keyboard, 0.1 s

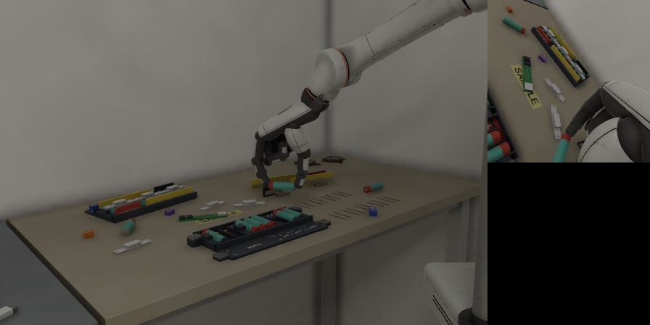R 79 281 1116, 4 99 11, -91 -1 41, 39, tips 22 24 177, 21 105 178, 9 64 89, -15 61 79, -31 60 72. Base. Camera 1149, -1 21 98, 100 3 0

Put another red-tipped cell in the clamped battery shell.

> a2 s15 k1 e3 x15
